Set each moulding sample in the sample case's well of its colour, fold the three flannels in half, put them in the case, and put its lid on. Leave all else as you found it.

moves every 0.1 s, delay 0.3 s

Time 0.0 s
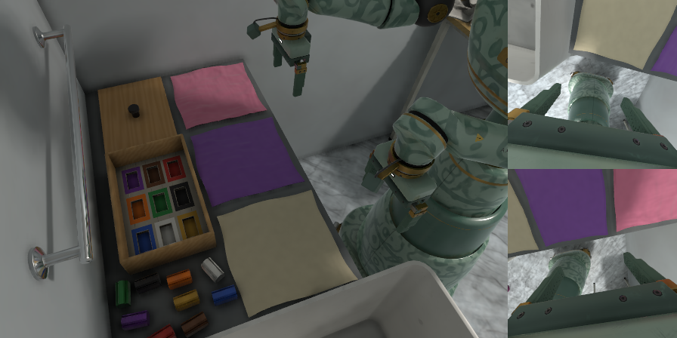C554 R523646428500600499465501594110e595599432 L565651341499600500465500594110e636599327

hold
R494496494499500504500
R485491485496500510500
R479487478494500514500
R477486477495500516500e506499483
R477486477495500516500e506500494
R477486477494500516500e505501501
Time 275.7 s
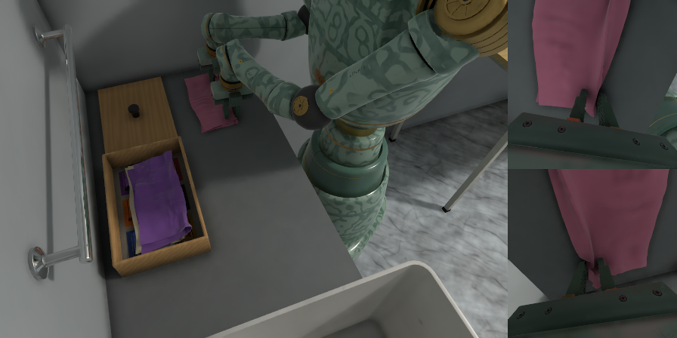C554 R470693485487598518405493468021e546647499 L484694444491599506595507531021e532628385

R493503499499500503495 L495503498500500501495
R491503498499500504500 L492503497499500503500
R491503499499500504495 L492503496499500504495
R492503499499500505500 L493503497499500504500
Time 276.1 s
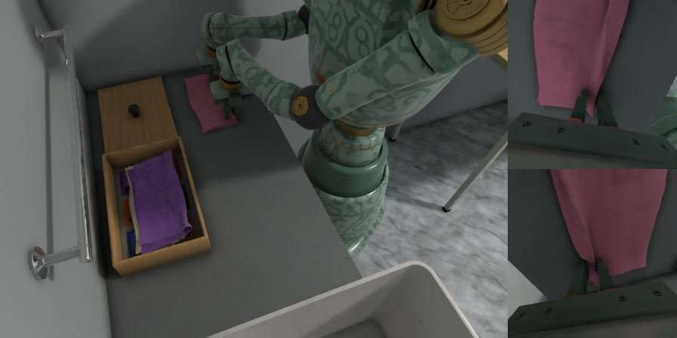C554 R470693485487598517405493468018e545647499 L483693444490599506595507531018e532628385

R494503499499500504497 L495503496498500504497
R495503500 L496503497
R497504501500500501497 L497503497499499501497
R498504501
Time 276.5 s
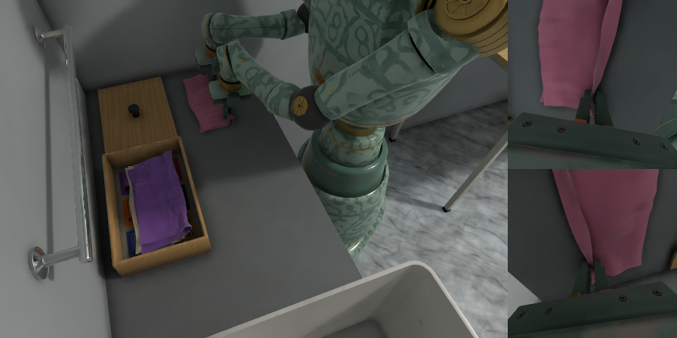C554 R468693484482597516406488469009e545647501 L481693444486599505594512531009e532628384

hold
hold
R498497501500500501500 L498496496499500502500
R498489500499500502500 L497488495498500503500
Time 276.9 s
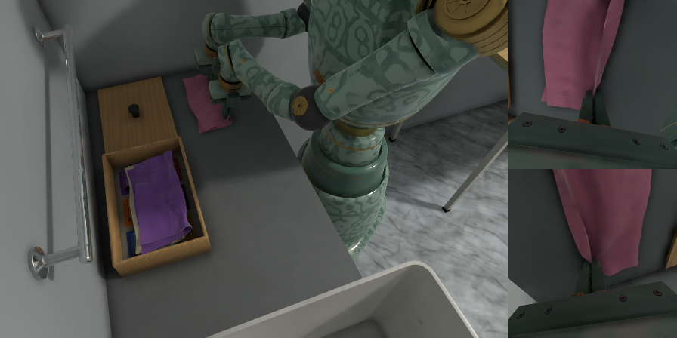C554 R467693484480597515406485469003e545647501 L480693444484599504594514531002e532628384

R497481500499500504500 L497482495498500503500
R497477499499501504500 L497478494498500504500
R494473497499501505500 L494473492497500505500
R490469495499500506500 L490470490497500505500
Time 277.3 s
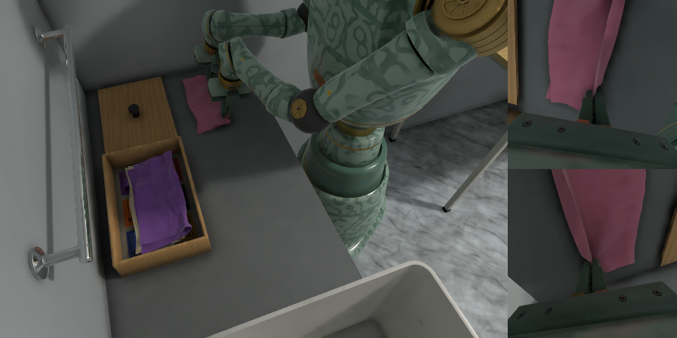C554 R466690484478596514407483469003e546647501 L479690443481598503593517531002e532628383

R485466493499500506500 L485467488497500506500
R482464490499501506500 L482464485497499507500
R481463485499501506500 L481463481497499506500e488489487
R481462479499500506500 L482464475497500505500
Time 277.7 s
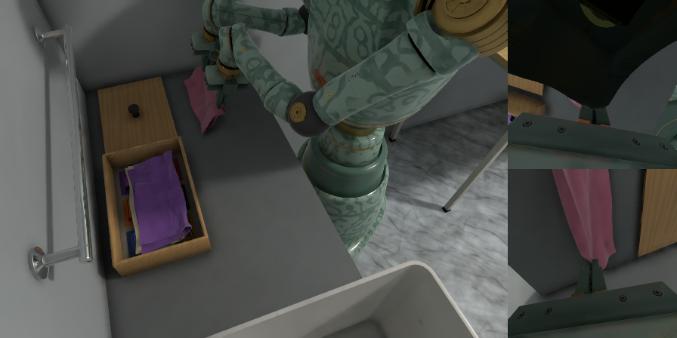C554 R463678481470595511408475469003e545647499 L476678440474596501592525530002e530627379

R482463471498500505500 L483465467497500504500
R484465464498500504500 L484466460498500504500
R487471461499500504500 L487471457498499504500
R490476459499500503500 L490477455498499503500
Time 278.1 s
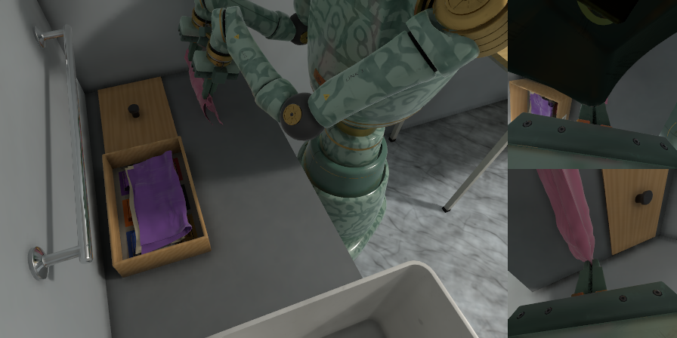C554 R455663473463592508411466470003e537648488 L468662432465594499590533529002e526623373

R493480457499500503500e484492476 L493481452498500503500
R496483454499500503500e483493485 L497484449498500502500
R498486452499500502500e483493486 L499486448498499502500
R498488451499500502500e484491483 L498489447498499502500
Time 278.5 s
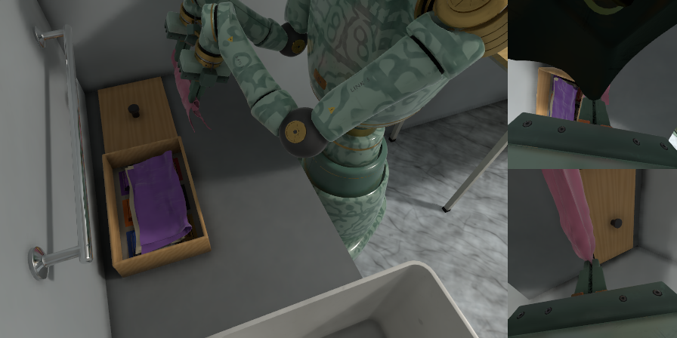C554 R450651455459591505412462471003e528646471 L463651414461592497588538529002e525620361

R496491450499500502500e483490485 L496492446498500502500
R494494450499500503500e482489485 L494495446498500502500
R492497449498500503500e482487483 L492497445498499502500
R490497448e480485481 L491497443499499502500
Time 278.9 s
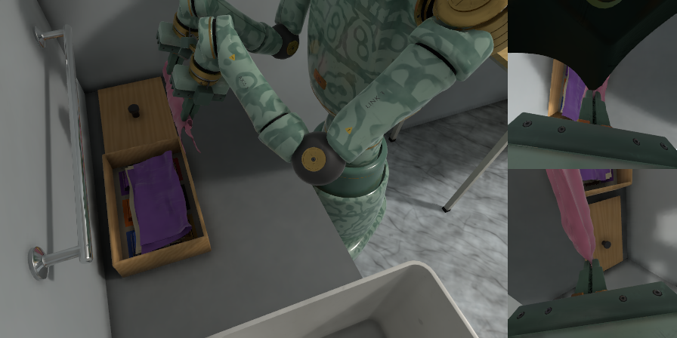C554 R449646434456590504414459471003e521642463 L462645393458591496586541529002e529619345

R488497449498499502500 L489497444499500502500
R485498452498499503500 L487498448498500503500
R482498459498500503500 L483499455498499503500
R480498467498500503500 L481499462498499503500
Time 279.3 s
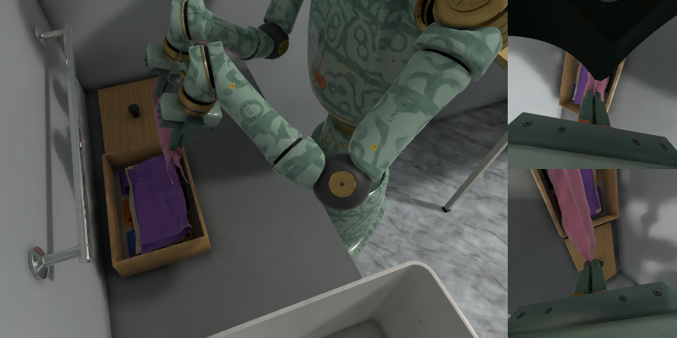C554 R445644411454589502415456472003e513636455 L458644370456589495585544528002e536616331

R477500472498499503500 L478501468498499503500
R474503475498499503500 L476503471498499503500
R473505478498500504500 L475505474498500504500
R474506481498500504500 L475506477498500504500
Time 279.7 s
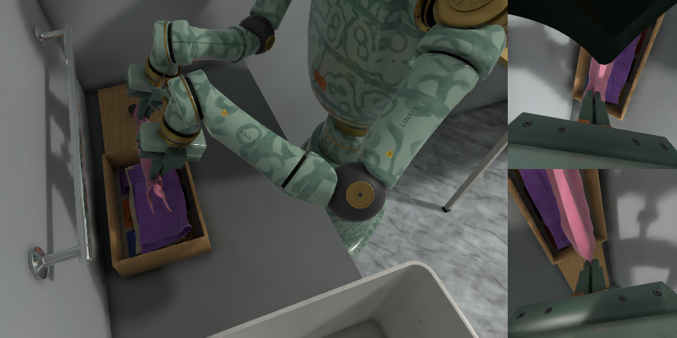C554 R437644393451587500416453472003e504627448 L450644353452588494584547528002e540614325

R477506486498499503500 L478507481
R480506490499499503500 L481507486499499503500
R482507494 L484507489
R485508496 L487508491498500502500
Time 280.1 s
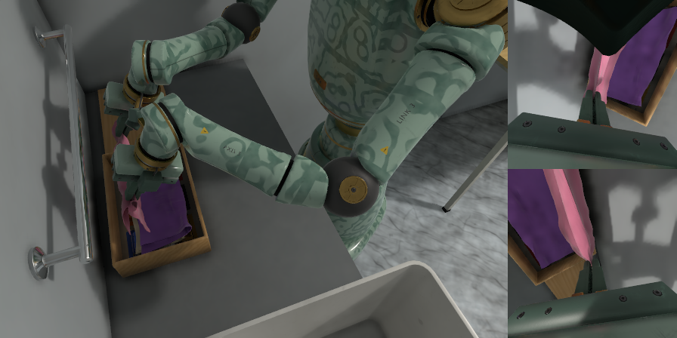C554 R426647384447585498418449473003e495618445 L440647343449586493582551527002e537612326

R487509497499500501500 L489509492
R488509497 L490510493499499501500
R491510498500500502500 L492511494499499501500
R494510500 L495510495
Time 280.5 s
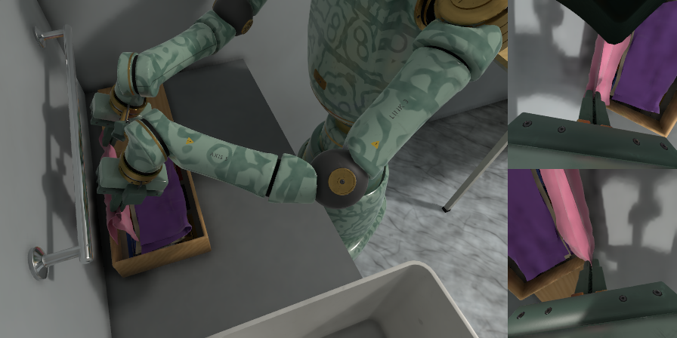C554 R419651380446584496420447473003e490610442 L433651339447584492580553526002e533611329

R496506501 L499506497
hold
L501500497
R500499502
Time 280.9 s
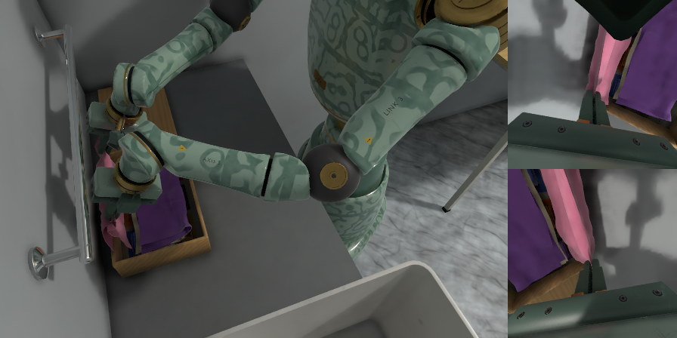C554 R416655379445583496420446473003e489606440 L429655338446584492580554526002e531611332

hold
hold
hold
hold
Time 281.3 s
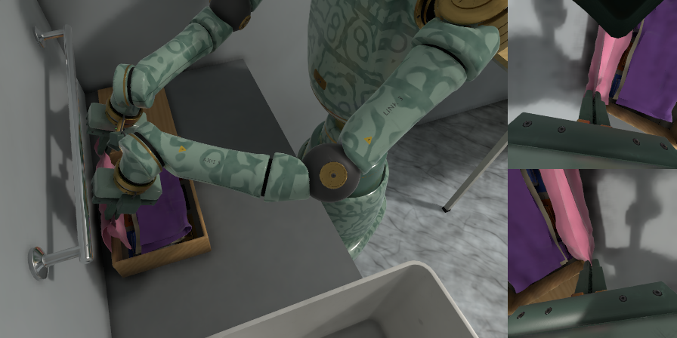C554 R416655379445583495421445473003e489606440 L429655338446584492580554526002e531611332

hold
hold
hold
hold
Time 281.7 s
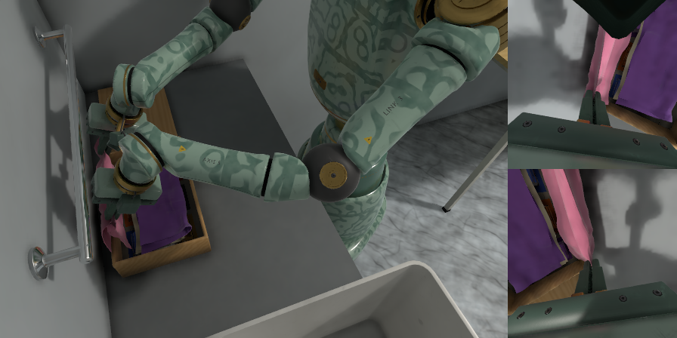C554 R416655379445583495421445473003e489606440 L429655338446584492580554526002e531611332

hold
hold
R500505503 L501505499
R500511503 L501511501
R500513503 L501513501
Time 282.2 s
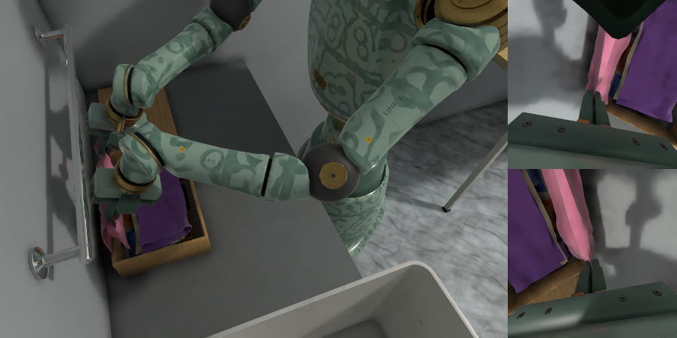C554 R416655379445583495421445473003e489606440 L429655338446584492580554526002e531611332

R501512502 L502512501
R502512502 L503512501
R504511503 L504512500
R506508503 L506509501
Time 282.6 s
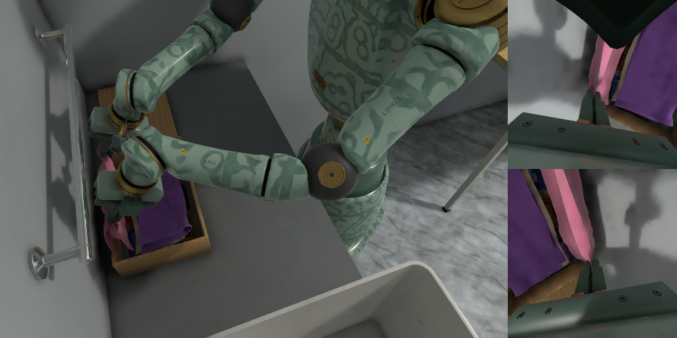C554 R416659379444583496421445473003e490606440 L429659339446584492580554526002e531612333

R507505503 L508505501
R510502504 L511502502
R513500505 L514500503
R514499506 L515499503
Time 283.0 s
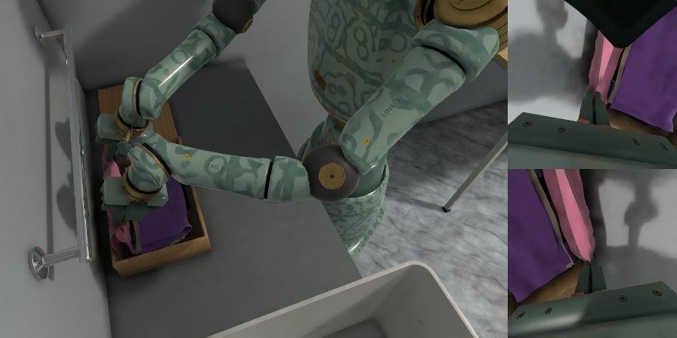C554 R418664380444583496421446473003e491608440 L430664340446584492580554526002e532614334

R514500506 L515500504
R515502506 L515501504
R515504506 L516504503499500501500
R514506505500501501500 L515506503
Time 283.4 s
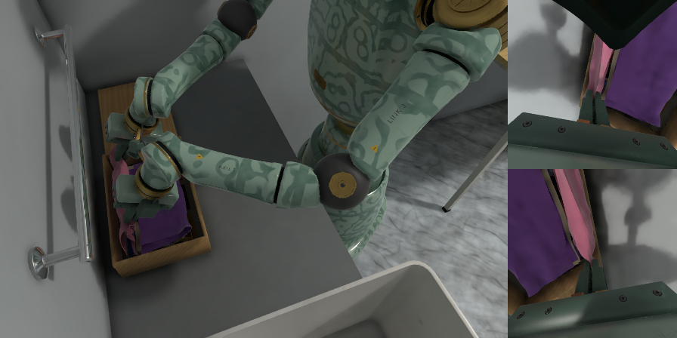C554 R423665382444583496421445473003e493616445 L436665341446584492580554526002e537617331

R514508505500501502500 L515508504499499501500
R514509505500500502500e507512511 L515509503499499501500
R513510505 L514511503
R512512505500500501500 L513512503499500501500
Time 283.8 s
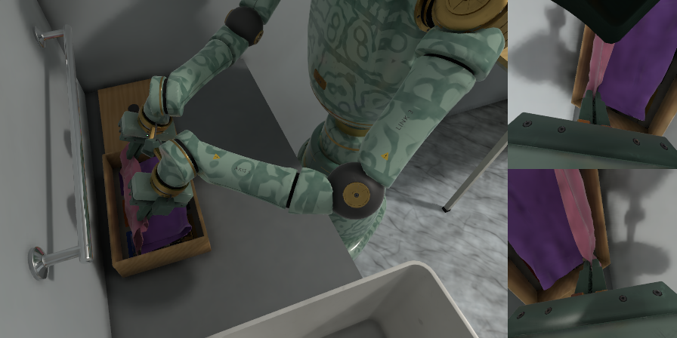C554 R429666384444583496421445474003e497622448 L442666343445583492579555526002e542620329

R512513504 L513513503
R511512504499500502500 L512513502499500502500
R511511504 L511511502
R509510504 L510510502
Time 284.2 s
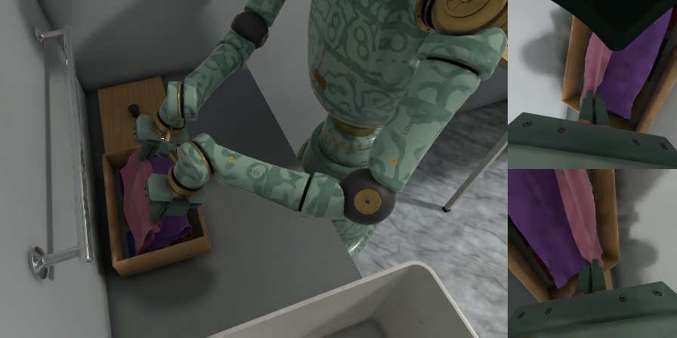C554 R435671386442582496422443474003e500627452 L448671345444582491578557526002e548623328

R507509503500500501500 L509509502499499501500
R506507503 L507507501
R505505502 L506505500
R503503501 L503502499500500500500
